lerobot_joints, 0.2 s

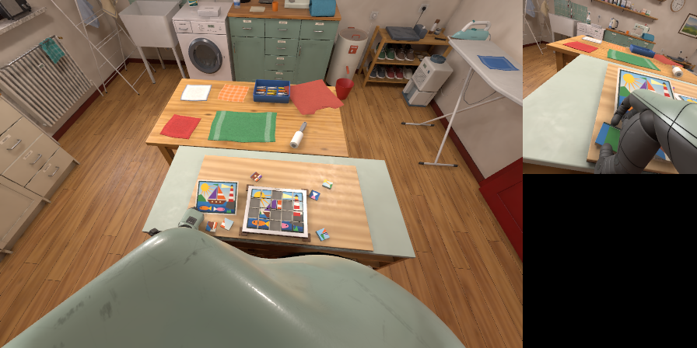R joints -101 2 90 -33 -67 87, 72 525 17, -16 30 -94, 89 45 0, 23, tips 22 26 129, 22 85 131, 8 53 82, -14 48 74. Torso joints 744. Base. Head 46 55. Camera 80 52 912, 39 41 -82, 72 -69 0
{"j1.pos": -100.9, "j2.pos": 1.7, "j3.pos": 90.4, "j4.pos": -33.1, "j5.pos": -66.6, "j6.pos": 87.1, "grip.pos": 20, "thumb_x.pos": 22.3, "thumb_y.pos": 26.2, "thumb_z.pos": 129.4, "index_x.pos": 22.4, "index_y.pos": 85.0, "index_z.pos": 130.6, "middle_x.pos": 8.0, "middle_y.pos": 52.6, "middle_z.pos": 82.3, "ring_x.pos": -13.5, "ring_y.pos": 48.4, "ring_z.pos": 73.9, "t1.pos": 743.6, "forward.pos": 0.0, "left.pos": 0.0, "turn_left.pos": 0.0, "pan.pos": 46.1, "tilt.pos": 55.5}

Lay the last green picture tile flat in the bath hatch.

{"j1.pos": -100.4, "j2.pos": 1.2, "j3.pos": 93.0, "j4.pos": -32.1, "j5.pos": -67.8, "j6.pos": 84.8, "grip.pos": 7, "thumb_x.pos": 23.4, "thumb_y.pos": 37.2, "thumb_z.pos": 126.3, "index_x.pos": 24.2, "index_y.pos": 74.6, "index_z.pos": 127.2, "middle_x.pos": 8.0, "middle_y.pos": 52.6, "middle_z.pos": 78.4, "ring_x.pos": -13.5, "ring_y.pos": 49.4, "ring_z.pos": 71.0, "t1.pos": 743.7, "forward.pos": -0.3, "left.pos": 0.0, "turn_left.pos": 0.0, "pan.pos": 46.0, "tilt.pos": 55.5}
